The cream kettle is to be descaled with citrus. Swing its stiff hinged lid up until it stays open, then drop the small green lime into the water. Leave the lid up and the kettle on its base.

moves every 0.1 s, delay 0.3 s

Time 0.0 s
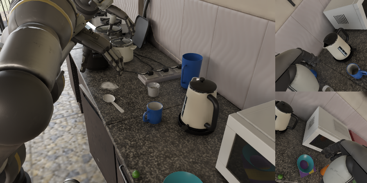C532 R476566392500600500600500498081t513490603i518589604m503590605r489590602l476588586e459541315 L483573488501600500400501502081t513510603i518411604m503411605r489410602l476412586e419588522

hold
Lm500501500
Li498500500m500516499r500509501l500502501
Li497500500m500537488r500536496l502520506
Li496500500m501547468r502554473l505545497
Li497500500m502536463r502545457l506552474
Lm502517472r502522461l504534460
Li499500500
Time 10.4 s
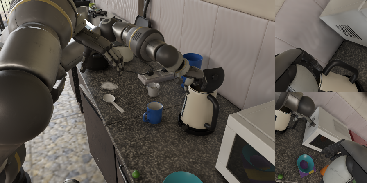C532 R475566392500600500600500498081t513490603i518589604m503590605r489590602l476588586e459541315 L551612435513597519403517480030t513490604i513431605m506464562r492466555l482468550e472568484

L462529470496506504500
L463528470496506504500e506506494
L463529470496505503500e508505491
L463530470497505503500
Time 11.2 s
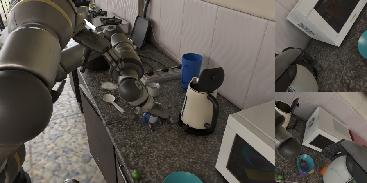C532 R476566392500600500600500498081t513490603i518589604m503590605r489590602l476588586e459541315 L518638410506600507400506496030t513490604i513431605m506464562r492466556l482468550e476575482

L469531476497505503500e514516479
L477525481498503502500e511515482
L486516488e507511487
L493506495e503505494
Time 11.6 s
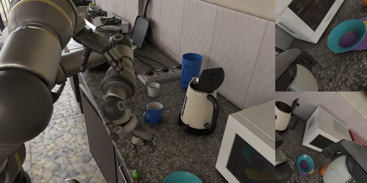C532 R476566392500600500600500498081t513490603i518589604m503590605r489590602l476588586e459541315 L503652398501600501400501505030t513490604i513431605m506464562r492466555l482468550e482582475

Le501501499
hold
hold
L499509501
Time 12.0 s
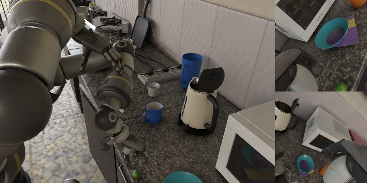C532 R475566392500600500600500498081t513490603i518589604m503590605r489590602l476588586e459540315 L497657394500600500400500506030t513490604i513431605m506464562r492466556l482468550e485586469

L497518502
L497528502
L499531501e504519496
L499528500e503516495
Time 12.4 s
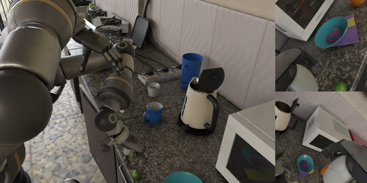C532 R475566392500600500600500498081t513490603i518589604m503590605r489590602l476588586e459541315 L497660394500600500400500506030t513490604i513431605m506464562r492466556l482468550e486587469

L500520500t500497500i500502500e502513496
L500513500t500494500i500505500e501510498
L500509500e501506499
L500504500t500495500i500505500
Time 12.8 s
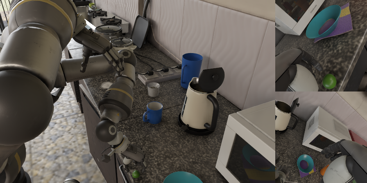C532 R476566392500600500600500498081t513490603i518589604m503590605r489590602l476588586e459541315 L497671394500600500400500506030t513490604i513431605m506464562r492466556l482468550e487595468

Lt500496500i500505500
Li500506500
Lt500497500i500506500
Lt500497500i500506500
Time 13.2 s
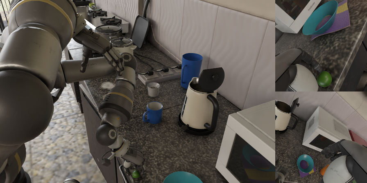C532 R476566392500600500600500498081t513490603i518589604m503590605r489590602l476588586e459541315 L497675394500600500400500506021t513484604i513437606m506464562r492466556l482468550e487598467

Lt500496500i500506500
L500500500t500499500i500503499
Lt500495499i501507498r500500499
L500499500t501490498i502510497m500500498r500500497l501499498
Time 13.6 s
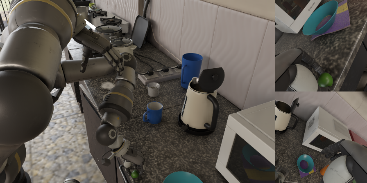C532 R476566392500600500600500498081t513490603i518589604m503590605r489590602l476588586e459541315 L497674395500600500400500506015t513481604i513443606m506464562r492466556l482468550e487598467

L500494500t501487497i502511497m500500497
L502486502t501487497i502512497
L506471507m500500497r500500498l501500498
L511459514t500488497m500500497r500500498e489469521
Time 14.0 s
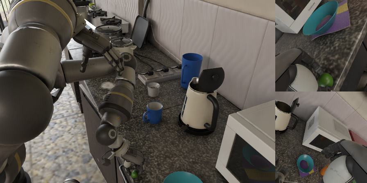C532 R476566392500600500600500498081t513490603i518589604m503590605r489590602l476588586e459541315 L497674395500600500400500506014t513480604i513445605m506464561r492466554l482467549e487598467

L517456522500499500500r500500498l500500498e483466529
L523460528500498500500m500500497r500500498l500500498e478471533
L527465533500497500500e476478534
L529469536500497500500m500500498r500500498l500500498e475484533
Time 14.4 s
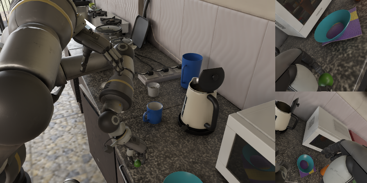C532 R476566392500600500600500498081t513490603i518589604m503590605r489590602l476588586e459541315 L500661399500600500400500506013t513479604i513445605m506464557r492466551l483467547e485590473

L530473538500497500500e474490532
L531474540500497500500t501488497m500499498r500499498l500499499e475493528
L530475541500497500500e476494525
L530477541500497500500e479496520
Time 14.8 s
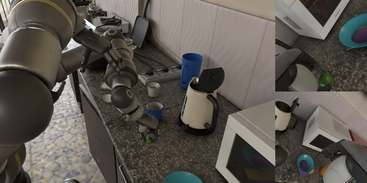C532 R476566392500600500600500498081t513490603i518589604m503590605r489590602l476588586e459541315 L512646413500600500400500502013t513479604i513445605m506464554r492466549l482467544e475580487

L530477541500497500500e480497518
L527476542r499499499l500499499e482500516
L525475543500498500500e483499514
L524477544500497500500e486499511
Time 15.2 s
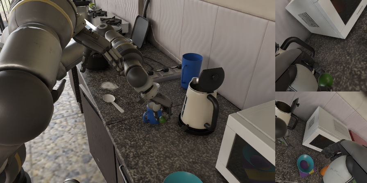C532 R476566392500600500600500498081t513490603i518589604m503590605r489590602l476588586e459541315 L525636430500600500400500498013t513479604i513445605m506463553r492465548l482466544e465578498

L523476545500497500500e488500509
L522476546501497500500e489500508
L525476544501497499500e494497503
L529478539500497500500e502496497
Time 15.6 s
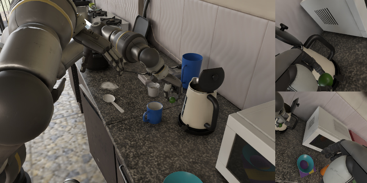C532 R476566392500600500600500498081t513490603i518589604m503590605r489590602l476588586e459541315 L535627446500600500400500494013t513479604i513445605m506463553r491465547l482465543e458577504

L539480528e515495487
L546485518t502489497r500499500e527495477
L548500507e532500472
L544515500e532507471
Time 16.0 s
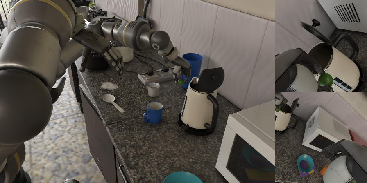C532 R475566392500600500600500498081t513490603i518589604m503590605r489590602l476588586e459541315 L546617465500600500400500490013t513479604i513445605m506463553r491464547l482465543e456576505

L531529498e523513480
L516535499e512514492
L505528501
L501516500500500499500
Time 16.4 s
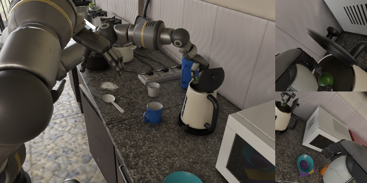C532 R475566392500600500600500498081t513490603i518589604m503590605r489590602l476588586e459541315 L567617469499600500401499490013t514479604i513445605m506463553r491464547l482465543e468576494

L500506500
hold
hold
hold
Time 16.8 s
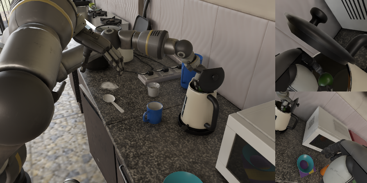C532 R476566392500600500600500498081t513490603i518589604m503590605r489590602l476588586e459541315 L569627469500600500401500490013t514479604i513445605m506463553r491464547l482465543e471581492

L500499500t500491498i500509497
L500498500t500497499i500503499
L500497499t500501500i501500500
L500497499i501499500
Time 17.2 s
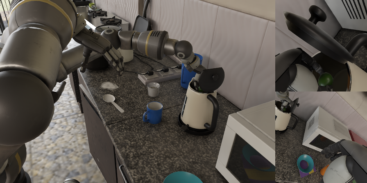C532 R476566392500600500600500498081t513490603i518589604m503590605r489590602l476588586e459541315 L569628469500600500401500490013t514479604i513445605m506463553r491464547l482465543e471581492

L500496500t500501500
L500495500
L499491501t500502500i500498500
L497486501t500506500i500493500m500500501r500501501l500501501
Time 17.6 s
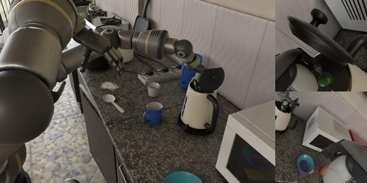C532 R476566392500600500600500498081t513490603i518589604m503590605r489590602l476588586e459541315 L569626469500600500401500490016t514481604i513443606m506463553r491464547l482465543e471581492

L490475504t500509500i500489500m500501505r500500503
L482466505t499511500i499488500m500500506r500502505l500502504
L472465507t499510500i499490500r500501503e477484517
L465471508t499506500m499500505r500502504
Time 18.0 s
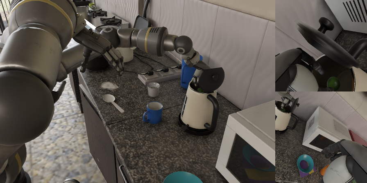C532 R476566392500600500600500498081t513490603i518589604m503590605r489590602l476588586e459541315 L568622469500600500401500490021t514485604i513439605m506463553r492464548l482465543e471580492

L460476508t500502500
L459481507r500501503l501500501
L466486506t500499500m500500501l501500501
L475491504m500500501l500500501
